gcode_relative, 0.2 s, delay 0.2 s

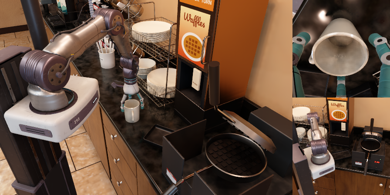R 167 389 85, 0 -1 -100, 51 86 -1, 94, tips 0 -57 126, 45 26 127, -45 26 128. Camera 516 -496 747, -25 80 -55, 96 29 -2

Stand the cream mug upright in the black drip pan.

G91 G1 X0.1 Y-0.2 Z-1.4 A0.0 B0.0 C0.0 S117.5
M100 (thumb) 0.0 -5.2 -1.5
M100 (index) 6.9 4.1 -1.7
M100 (middle) -6.4 4.2 -1.6
